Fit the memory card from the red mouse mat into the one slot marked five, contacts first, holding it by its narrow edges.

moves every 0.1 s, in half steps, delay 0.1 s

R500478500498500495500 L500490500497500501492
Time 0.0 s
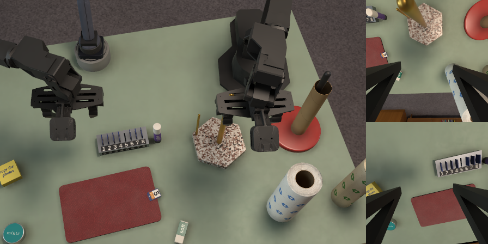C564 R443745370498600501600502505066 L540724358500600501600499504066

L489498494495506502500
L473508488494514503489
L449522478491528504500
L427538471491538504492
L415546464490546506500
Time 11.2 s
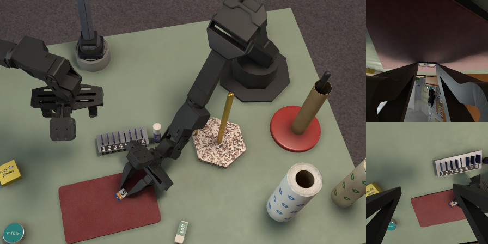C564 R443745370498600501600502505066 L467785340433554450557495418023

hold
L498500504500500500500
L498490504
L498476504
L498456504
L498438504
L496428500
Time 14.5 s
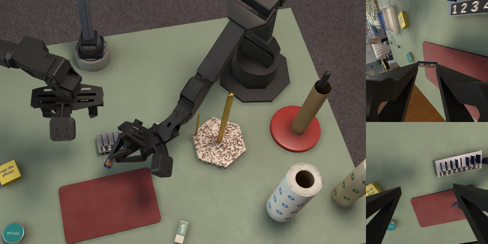C564 R443745370498600501600502505066 L463765354424559473562578494023

L492460520536482512500
L492462520537480511500
L494464520536480510500
L495464518537478508500
L497466519536478505500
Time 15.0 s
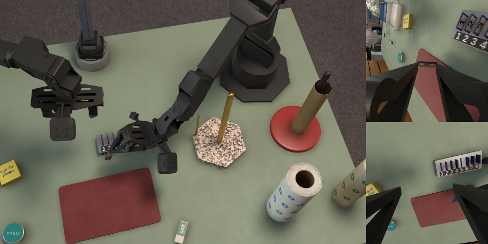C564 R443745370498600501600502505066 L463765359425563481556576532023

L500466518534478504500
L499466520534478504500
L500466518533476502500
L500466518533474502500
L500468518532474499500
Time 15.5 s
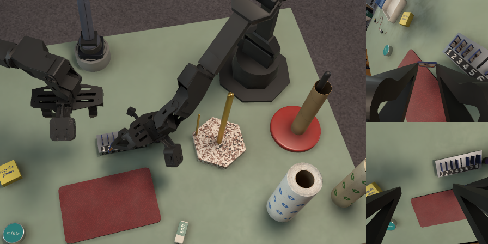C564 R443745370498600501600502505066 L465765363428568486548563561023

L500468518532472499500
L501470516530472498500
L502470517529470497500
L502472517529470497500
L502476517529468497500
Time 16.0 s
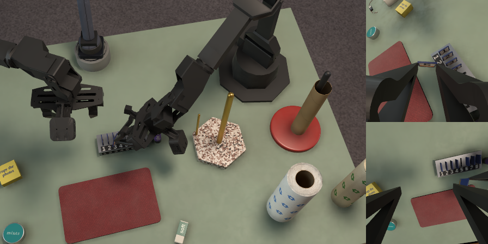C564 R443745370498600501600502505066 L467765368435575491531538587023

L502478517527466496500
L502480517525466495500
L502482517523464494500
L502486517522464493500
L502488517522464493500
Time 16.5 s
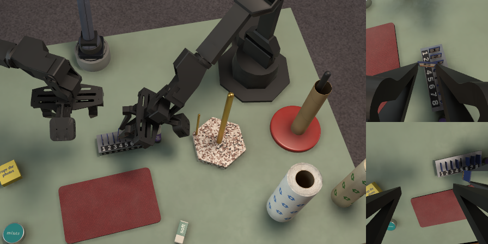C564 R443745370498600501600502505066 L468766372442581493507514599023

L502490517519466494500
L502492517515468497500
L502490514511474497500
L501490512505480498500
hold
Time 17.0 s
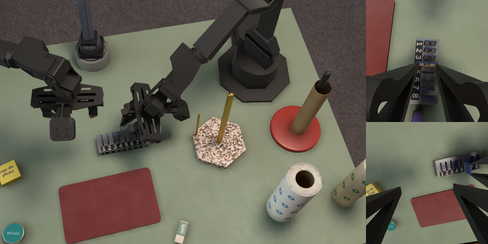C564 R443745370498600501600502505066 L469769375449585492485500599023

hold
hold
hold
L496486500
L497494501496502503500
L499504502495504502500
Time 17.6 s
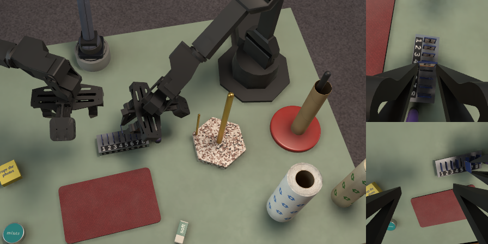C564 R443745370498600501600502505066 L470770376451587491480498598023

L501514503496506500500
L502524505496506500500
L502530505496504498500
L500528504496504498500
L498522504
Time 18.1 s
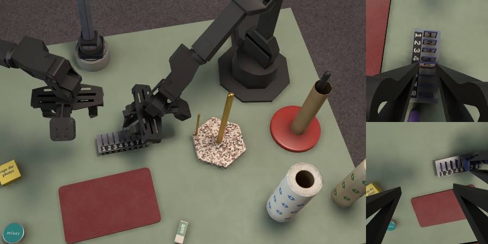C564 R443745370498600501600502505066 L471774376451587491484501599023

L498514504498502499500
L499508502
hold
hold
hold
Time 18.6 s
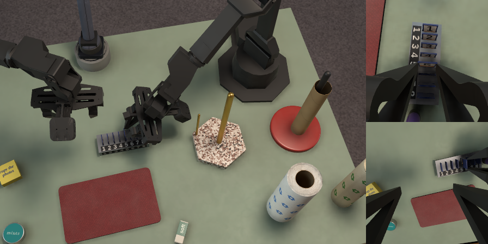C564 R443745370498600501600502505066 L471777377452588491485502599023

hold
L494496499496502503500
L491496500496504503500
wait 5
L493494496496500503500
hold
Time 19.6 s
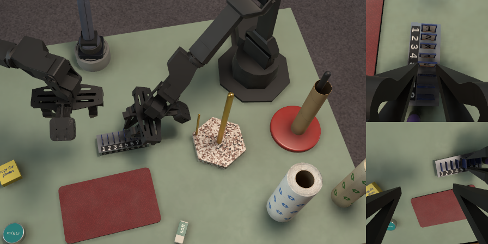C564 R443745370498600501600502505066 L471778377452587491486502599023

L493496496
L494498499
L494500499
hold
L496498500
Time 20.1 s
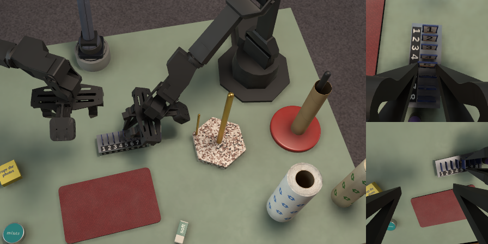C564 R443745370498600501600502505066 L470778376452587490486503599023

hold
hold
L497498501502500501500
L498500504
hold
L499500506
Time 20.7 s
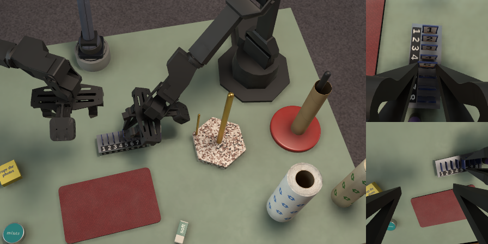C564 R443745370498600501600502505066 L470778376452587490486503599023

hold
hold
L496490503499502502500
L496480503498502504500
L495478502497502505500
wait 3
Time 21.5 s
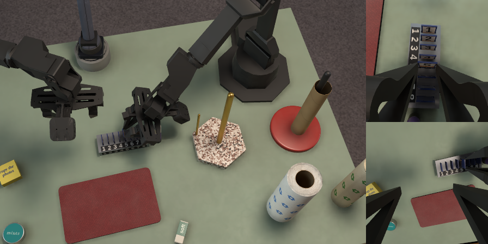C564 R443745370498600501600502504066 L470778377451587491486502599023

hold
hold
L497486501498500504500
L497494501499500502500
L499498502500500500500
L498500499
hold
L498500499
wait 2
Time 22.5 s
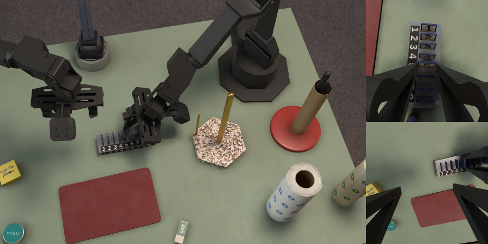C564 R443745370498600501600502504066 L470778377452587492486502599023

hold
L498498499
hold
L498500499
L498500499
L498502499
L498504499
L498506499
L498506499
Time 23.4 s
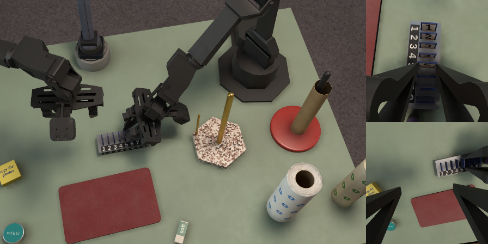C564 R443745370498600501600502504066 L470779377452587492486502599023

L499504497
hold
hold
hold
L499498497499498502510
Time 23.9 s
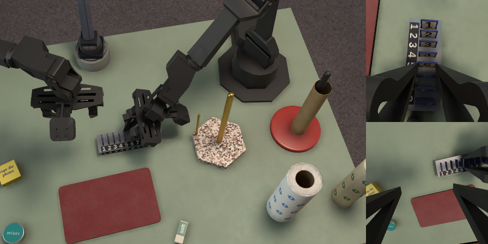C564 R443745370498600501600502504066 L470781377452587492486502599023

L499498497499498502507
hold
hold
L496492498
L496476495496500503500
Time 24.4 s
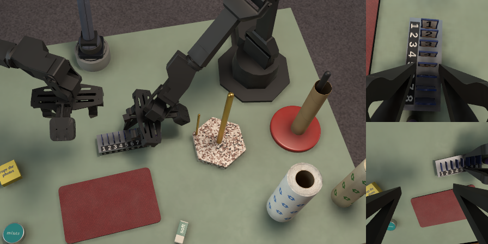C564 R443745370498600501600502504066 L470781377452587491486502599030

L492456494495500504500
L489430494
L488400494494502508512
L496376495
L504366497495502506525
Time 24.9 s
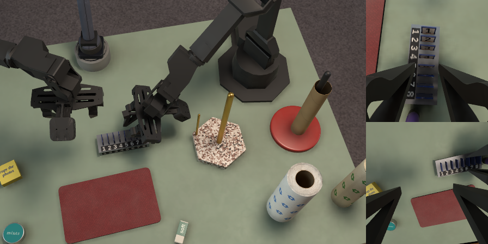C564 R443745370498600501600502504066 L471774377452587491485502599035

L509374496
L510396494
L506428492
L501452494
hold
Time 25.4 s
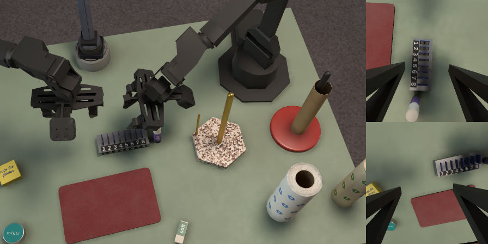C564 R443745370498600501600502504066 L473758378452587492486502599056

L497470494
hold
hold
hold
hold
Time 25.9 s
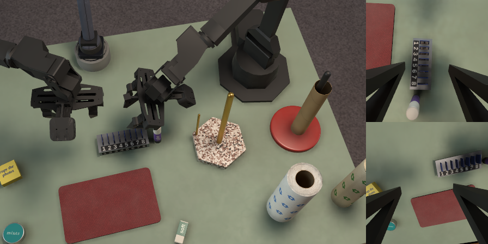C564 R443745370498600501600502504066 L473758378452588492487502599056

hold
hold
hold
hold
hold
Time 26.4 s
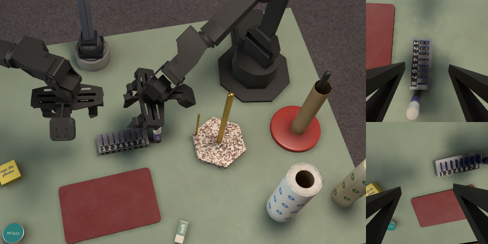C564 R443745370498600501600502504066 L473758378452588492487502599056

done
